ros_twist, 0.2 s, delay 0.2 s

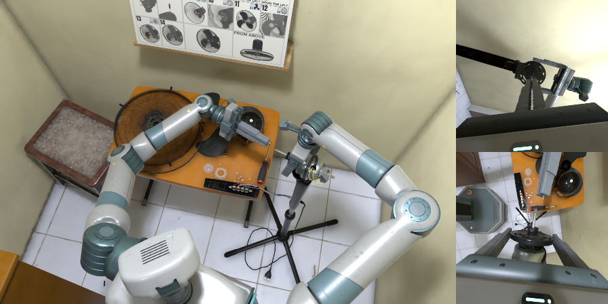R 612 -106 982, 2 16 -99, 99 -10 0, 109. L 636 8 982, -17 -99 0, 41 -7 91, 5. Base. Camera -2 -182 2259, 39 20 -90, 41 -91 -3

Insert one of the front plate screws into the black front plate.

right_twist: {linear: {x: 0.000, y: 0.000, z: 0.000}, angular: {x: 0.00, y: 0.00, z: 0.00}}
right_gripper: {position: 0.101}
left_twist: {linear: {x: 0.000, y: 0.000, z: 0.000}, angular: {x: 0.00, y: 0.00, z: 0.00}}
left_gripper: {position: 0.006}
cmd_vel: {linear: {x: 0.000, y: 0.000}, angular: {z: 0.00}}
